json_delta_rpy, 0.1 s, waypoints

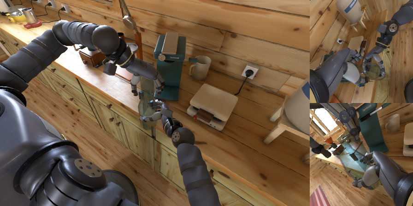R 416 -127 128, -20 88 -42, 98 22 0, 70, tips 15 2 124, 21 86 125, 4 88 125, -12 91 121, -28 85 110. L 415 -134 241, 0 0 -100, -64 77 0, 67, tips 15 -6 125, 21 -88 126, 4 -88 126, -12 -88 122, -27 -86 110. Camera 116 -396 630, 53 40 -75, 60 -80 0

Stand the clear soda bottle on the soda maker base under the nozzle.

{"right": {"position": {"x": 1.9, "y": -2.3, "z": 0.1}, "rotation": {"roll": 0.0, "pitch": 0.0, "yaw": -0.7}, "grip": 0.57, "thumb": {"thumb_x": 0.4, "thumb_y": 18.1, "thumb_z": -0.1}, "index": {"index_x": -0.1, "index_y": -10.6, "index_z": -0.1}, "middle": {"middle_x": 0.0, "middle_y": -6.5, "middle_z": -0.7}, "ring": {"ring_x": 0.1, "ring_y": -2.1, "ring_z": 0.1}, "little": {"little_x": 0.1, "little_y": -0.2, "little_z": 0.0}}, "left": {"position": {"x": 0.2, "y": 2.2, "z": 26.5}, "grip": 0.69, "thumb": {"thumb_x": 0.1, "thumb_y": 0.4, "thumb_z": 0.0}, "index": {"index_x": 0.0, "index_y": -0.2, "index_z": 0.0}, "middle": {"middle_x": 0.1, "middle_y": -0.3, "middle_z": -0.1}, "ring": {"ring_x": 0.0, "ring_y": -0.2, "ring_z": 0.0}, "little": {"little_x": -0.8, "little_y": -3.5, "little_z": -1.3}}}
